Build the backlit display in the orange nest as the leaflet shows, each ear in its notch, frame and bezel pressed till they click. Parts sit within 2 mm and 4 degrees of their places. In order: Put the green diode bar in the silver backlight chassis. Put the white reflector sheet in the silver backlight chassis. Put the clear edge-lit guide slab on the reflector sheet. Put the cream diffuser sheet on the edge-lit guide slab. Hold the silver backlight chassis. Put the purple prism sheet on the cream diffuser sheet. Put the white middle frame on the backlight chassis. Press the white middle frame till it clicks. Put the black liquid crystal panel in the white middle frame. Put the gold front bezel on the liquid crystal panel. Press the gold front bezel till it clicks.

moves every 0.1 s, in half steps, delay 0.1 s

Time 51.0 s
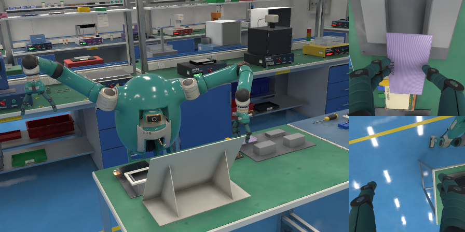C519 R329625655499600499596501527126t500425646i512574647m488574647e332591726 L573685681500600502543501409066t500542646i512458647m488458647e593610749

L398504477
L404508477498500501500
L417518483
L448522488
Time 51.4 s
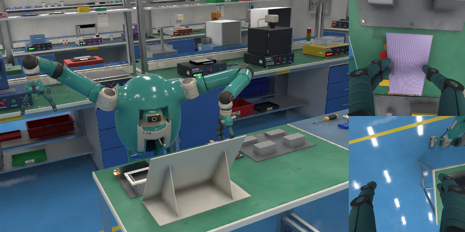C519 R329625655499600499596501527126t500425646i512574647m488574647e333591726 L552686676500600501543501410066t500542646i512458647m488458647e593613734

L475524496
L492516501
L498506501
hold
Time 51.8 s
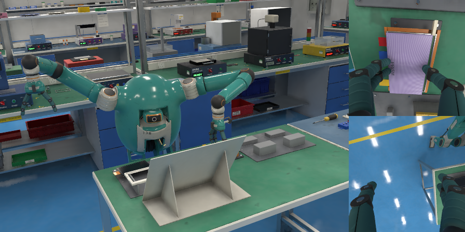C519 R329625655499600499596501527126t500425646i512574647m488574647e332591726 L547690675500600501543501410066t500542646i512458647m488458647e593614731

hold
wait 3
L500506500
L499510498
L499512498
